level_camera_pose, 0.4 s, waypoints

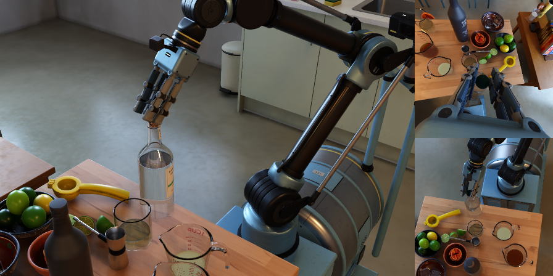R -117 512 921, -46 84 -31, -57 -1 82, 31. Camera 816, 1 54 84, 100 -2 0
R471628480454584469443499582031

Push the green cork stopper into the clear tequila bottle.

R471630480455584469443500582018
